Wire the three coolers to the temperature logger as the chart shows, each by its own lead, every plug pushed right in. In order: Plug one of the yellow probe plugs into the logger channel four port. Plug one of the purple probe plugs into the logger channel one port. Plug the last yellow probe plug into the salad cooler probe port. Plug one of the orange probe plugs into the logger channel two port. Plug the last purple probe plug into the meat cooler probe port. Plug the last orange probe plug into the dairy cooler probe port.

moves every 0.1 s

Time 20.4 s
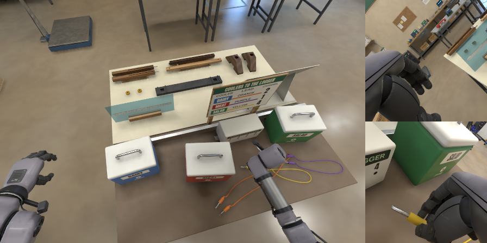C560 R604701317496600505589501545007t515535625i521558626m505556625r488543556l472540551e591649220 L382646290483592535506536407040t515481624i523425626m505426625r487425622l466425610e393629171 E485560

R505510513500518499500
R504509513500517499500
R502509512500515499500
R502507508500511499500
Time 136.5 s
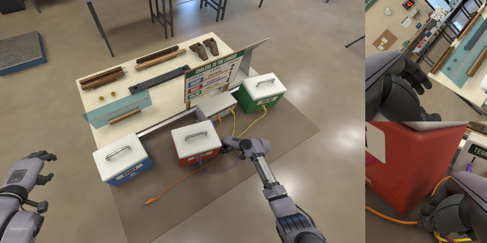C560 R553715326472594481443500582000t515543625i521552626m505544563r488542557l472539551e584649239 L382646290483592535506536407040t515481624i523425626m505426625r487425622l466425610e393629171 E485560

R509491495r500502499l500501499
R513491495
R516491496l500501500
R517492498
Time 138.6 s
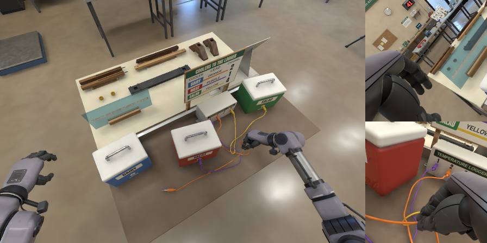C560 R580697326472594481443500582000t515543625i521552626m505545562r488543556l472540551e612635237 L382646290483592535506536407040t515481624i523425626m505426625r487425622l466425610e393629171 E485560

R514486500
R508492501
R502498500
hold
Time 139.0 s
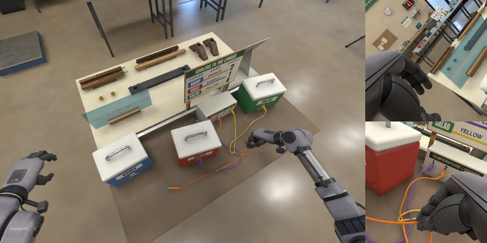C560 R584694326472594481443500582000t515543625i521552626m505545562r488543556l472540551e616631237 L382646290483592535506536407040t515481624i523425626m505426625r487425622l466425610e393629171 E485560

hold
hold
R492503490
R484506479
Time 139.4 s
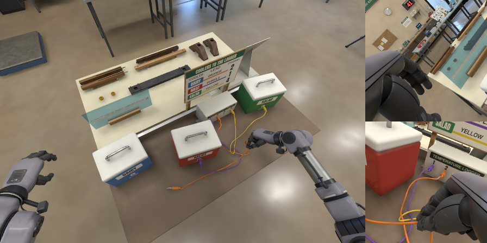C560 R583694325472594481443500582000t515543625i521552626m505545562r488543556l472540551e616632236 L382646290483592535506536407040t515481624i523425626m505426625r487425622l466425610e393629171 E485560

R479509471
R477510470
R476510470
R475511471
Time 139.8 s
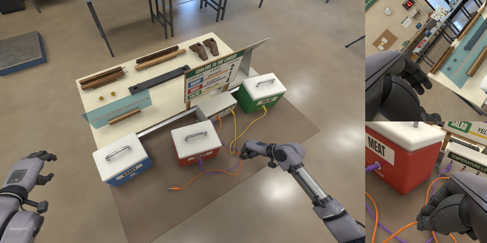C560 R572698311472594481443500582000t515543625i521552626m505545562r488543556l472540551e615635224 L382646290483592535506536407040t515481624i523425626m505426625r487425622l466425610e393629171 E485560

R475511474
R475511476
R475511478
R475511479
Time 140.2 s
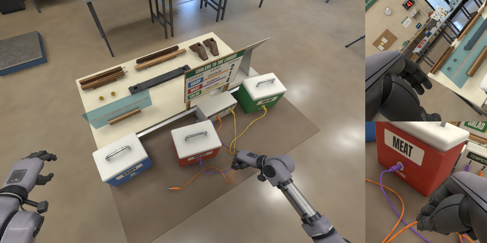C560 R561703301472594481443500582000t515543625i521552626m505545562r488543556l472540551e607641214 L382646290483592535506536407040t515481624i523425626m505426625r487425622l466425610e393629172 E485560

R474511481
R474512482
R476513484
R479513487
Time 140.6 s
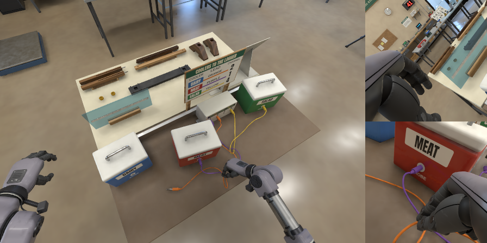C560 R551707294472594481443500582000t515543625i521552626m505545562r488543556l472540551e594647206 L382646290483592535506536407040t515481624i523425626m505426625r487425622l466425610e393629172 E485560

R485515491
R490515495
R495510499
hold
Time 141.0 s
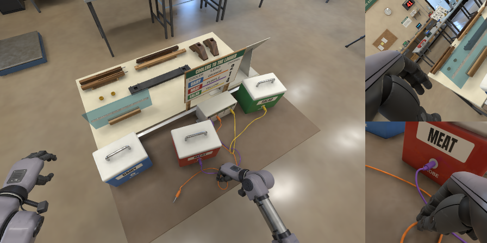C560 R545714291472594481443500582000t515543625i521552626m505545562r488543556l472540551e586650204 L382646290483592535506536407040t515481624i523425626m505426625r487425622l466425610e393629172 E485560

hold
hold
hold
R500503500t502523491i498480490m500500501
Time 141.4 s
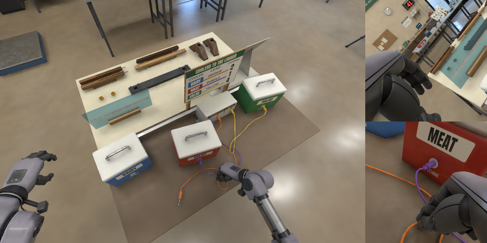C560 R545714291472594481443500582000t515543625i521552626m505545562r488543556l472540551e586650204 L382646290483592535506536407040t515481624i523425626m505426625r487425622l466425610e393629171 E485560

R501505500t503528488i498474487r500499501l500499501
R500504500t502518492i499483491m500499503r500498503l500499502
R500501500t501499498i500500498m500500506r500499505l500499504
Rt501486500i501512500m500501508r500499505l500500506
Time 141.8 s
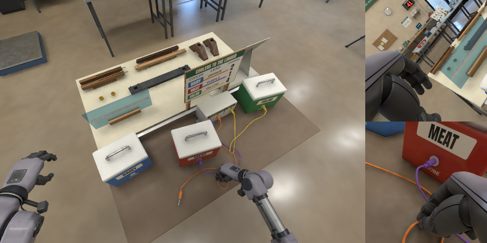C560 R545715291472594481443500582000t514545624i521554625m505544568r488542560l473539554e586650204 L382646290483592535506536407040t515481624i523425626m505426625r487425622l466425610e393629171 E485560

Rt500482500i501513500m500500506r500499506l500499505
Rt501482500i501512500m500499505r500499505l500499504
Rt500492500i500504500m500499503r500499504l500498502
Rt500499500
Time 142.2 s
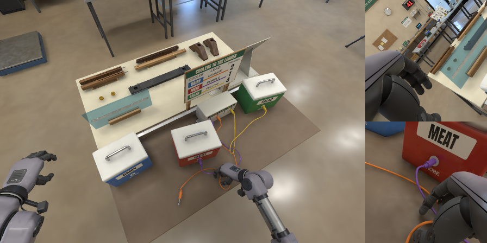C560 R545715291472594481443500582013t515526624i522566626m505544574r489540566l473537559e586650204 L382646290483592535506536407040t515481624i523425626m505426625r487425622l466425610e393629171 E485560

Ri500499500
Ri500499500
Rt500501500
R500498500
R500495500
R500487499
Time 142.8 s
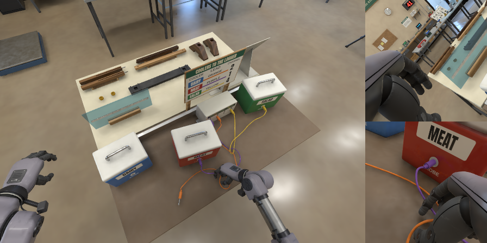C560 R545714291472594481443500582011t515528624i522565626m505544574r489540566l473537559e586650204 L382646290483592535506536407040t515481624i523425626m505426625r487425622l466425610e393629171 E485560

R499479498
R499471496
R499467494
R498471493
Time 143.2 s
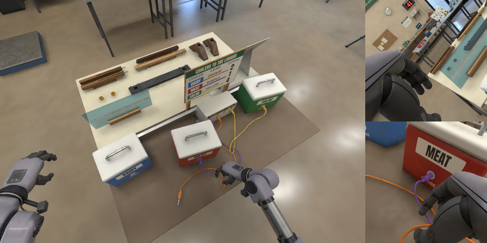C560 R545703289472594481443500582011t515528624i522565626m505544574r489540566l473537559e590648201 L382646290483592535506536407040t515481624i523425626m505426625r487425622l466425610e393629171 E485560

R498478494
R499488496
hold
hold
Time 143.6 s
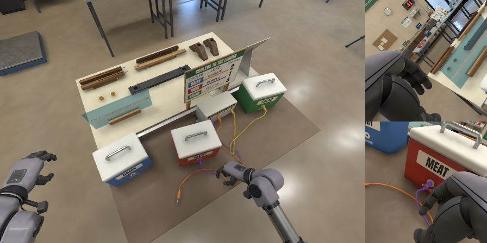C560 R544697287472594481443500582011t515528624i522565626m505544574r489540566l473537559e592646199 L382646290483592535506536407040t515481624i523425626m505426625r487425622l466425610e393629171 E485560

hold
hold
hold
hold
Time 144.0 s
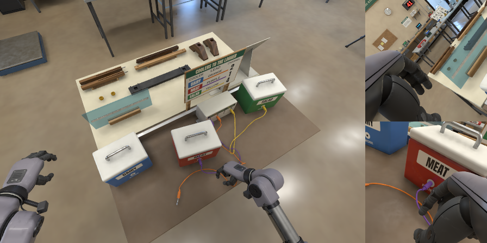C560 R544697287472594481443500582011t515528624i522565626m505544574r489540566l473537559e592646199 L382646290483592535506536407040t515481624i523425626m505426625r487425622l466425610e393629171 E485560

Rt500499501i500502501m500500501
Rt500491502i501512503m500501512
Rt500477502i502523502m500514535
Rt500467499i503532498m500537546
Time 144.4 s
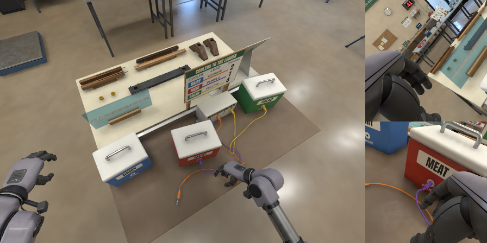C560 R544697287472594481443500582039t515512627i524583628m505550601r489540566l473537559e592646199 L382646290483592535506536407040t515481624i523425626m505426625r487425622l466425610e393629171 E485560

Rt500470497i503526497m500557535
Ri502517497m500546515
Rm500527501
hold
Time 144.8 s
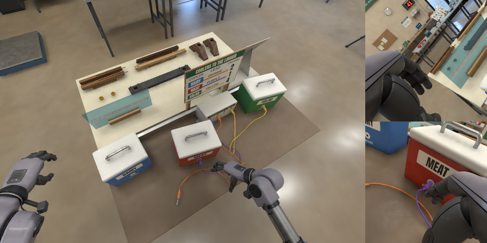C560 R544697287472594481443500582096t515489623i526605625m505604625r489540566l473537559e592646199 L382646290483592535506536407040t515481624i523425626m505426625r487425622l466425610e393629171 E485560

hold
Rm500501500
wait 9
R500495500t500507501i500497500m500496500
R500491500t500511501i499493500m500493500
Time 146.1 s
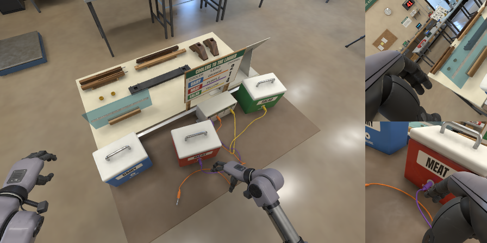C560 R544696287472594481443500582096t515489623i526604625m505606625r489540566l473537559e592646199 L382646290483592535506536407040t515481624i523425626m505426625r487425622l466425610e393629171 E485560

R500494500t500512501i499491500m500491500
R500498500t500511500i499492499m500490500
Rt500510500i499492499m500489500
Rt500511500i499491500m500489500
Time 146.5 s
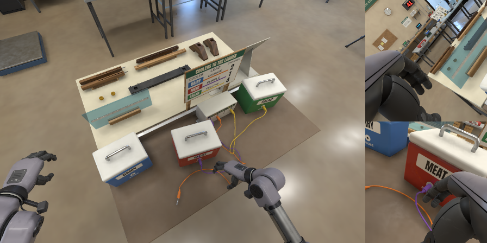C560 R544694287472594481443500582071t515505624i524591625m505592625r489540566l473537559e593646199 L382646290483592535506536407040t515481624i523425626m505426625r487425622l466425610e393629171 E485560

Rt500511500i499490500m500489500
Rt500511500i499490500m500490500
Rt500510500i499490500m500490500
Rt500509500i499490500m500489500
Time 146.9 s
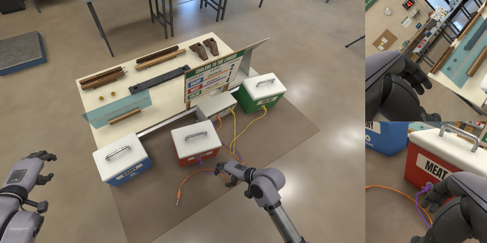C560 R544694287472594481443500582044t515519624i523578625m505579625r489540566l473537559e593646199 L382646290483592535506536407040t515481624i523425626m505426625r487425622l466425610e393629171 E485560

Rt500509500i499489500m500489500
Rt500501500i500499500m500499500 B500502500
Rt501514497i499493499m500494498r500500498l500501499 B498507503
Rt500501500i500497500m500497500r500501500l500500501 B494515506
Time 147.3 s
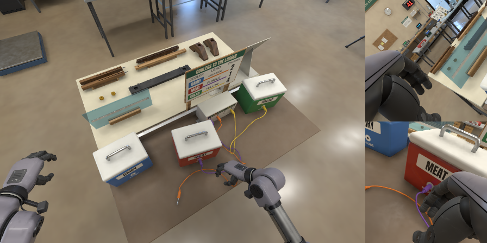C560 R544694287472594481443500582028t515527624i523570625m505571625r489540566l473537559e593646199 L383646290483592535506536407040t515481624i523425626m505426625r487425622l466425610e393629171 E485560

Rt501505499i500497500m500497500r500501500l500500501 B491525509
Rt502517494i499490497m500491497r500500498l500500498 B488534512
Rt500497500i500499500m500499500r500499500l500501500 B486541516
Rt499492502i500502501l500500501 B483548519
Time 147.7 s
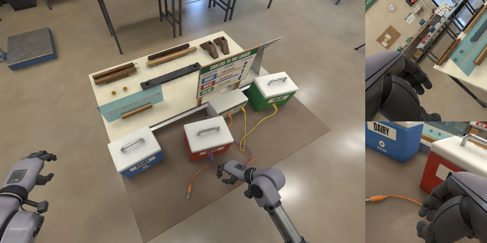C560 R544694287472594481443500582008t516539621i522561624m505563623r489540564l473538558e591646198 L382646290483592535506536407040t515481624i523425626m505426625r487425622l466425610e391629169 E485560

Rl500500501 B481553520
Rm500501501 B479557521
Ri500501500 B478560523
B477562524
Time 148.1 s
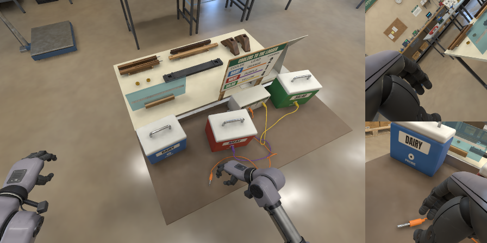C560 R544694287472594481443500582024t515527624i522566625m505566625r489540566l473538559e593646199 L382646290483592535506536407040t515481624i523425626m505426625r487425622l466425610e393629171 E485560

B478562524
B477564524
B478561523
B479559523
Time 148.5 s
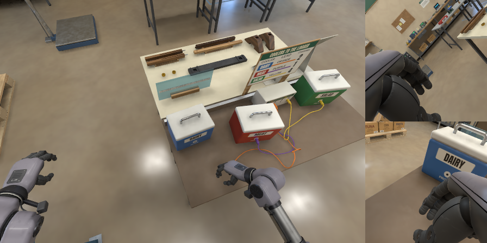C560 R544694287472594481443500582024t515527624i522566625m505566625r489540566l473538559e593646199 L382646290483592535506536407040t515481624i523425626m505426625r487425622l466425610e393629171 E485560

B481553521
B483548518
B485542516
B488535513
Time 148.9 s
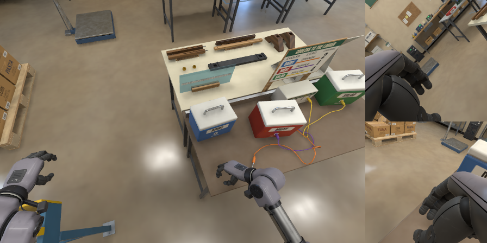C560 R544694287472594481443500582024t515527624i522566625m505566625r489540566l473538559e593646199 L382646290483592535506536407040t515481624i523425626m505426625r487425622l466425610e393629171 E485560

B491525510
B494517506
B497508503
hold
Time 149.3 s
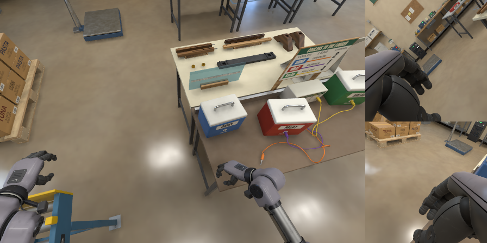C560 R544694287472594481443500582024t515527624i522566625m505566625r489540566l473538559e593646199 L382646290483592535506536407040t515481624i523425626m505426625r487425622l466425610e393629172 E485560

hold
hold
hold
R509501506501498499500
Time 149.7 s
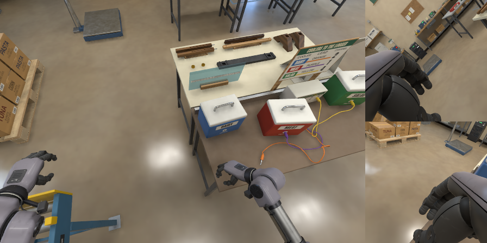C560 R544694287472594481443500582024t515527624i522566625m505566625r489540566l473538559e593646199 L382646290483592535506536407040t515481624i523425626m505426625r487425622l466425610e393629172 E485560

R522503513501496498500
R533504519502494497500
R538504522502492496500
R540504523502491496500
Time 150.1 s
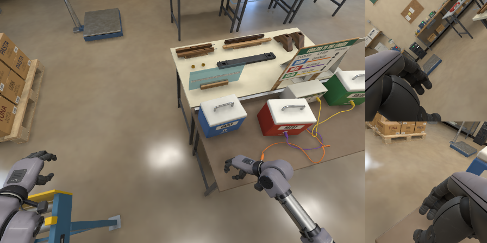C560 R557696294478596481436501577024t515527624i522566625m505566625r489540566l473538559e608639209 L382646290483592535506536407040t515481624i523425626m505426625r487425622l466425610e393629172 E485560

R543504525503491496500
R544504525504491496500
R543504524503491496500
R541505524503492496500
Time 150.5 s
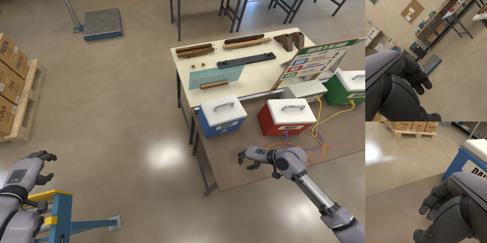C560 R577698305486597482426502567024t515527624i522566625m505566625r489540566l473538559e620630222 L382646290483592535506536407040t515481624i523425626m505426625r487425622l466425610e393629171 E485560

R542507525504491496500
R542508524504491497500
R542509524504491497500
R541511524504491496500
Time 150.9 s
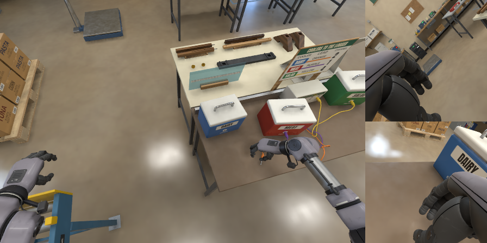C560 R596701315493599487418502557024t515527624i522566625m505566625r489540566l473538559e621628234 L382646290483592535506536407040t515481624i523425626m505426625r487425622l466425610e393629171 E485560

R538512522503492496500
R530512517503494497500
R522510512502495498500
R511506505501497498500
